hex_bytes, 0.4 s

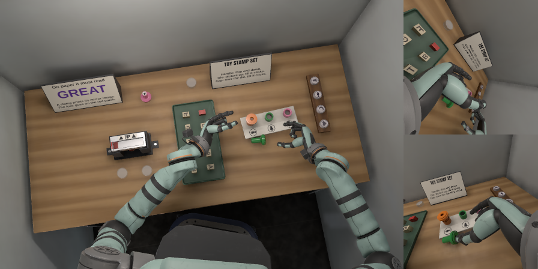R 232 1322 293, -79 60 17, 34 19 92, 39, tips 12 4 104, 12 75 106, 6 37 63. L 68 1245 325, 91 -17 37, 12 -76 -64, 39, tips 13 -4 104, 12 -74 105, 5 -37 62. Base. Camera 2205, -2 98 22, 100 2 0

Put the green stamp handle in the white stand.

7E17E18EF97C63B565838800800800800800800800800800800800800800800800854800800800800800800800800800800800800
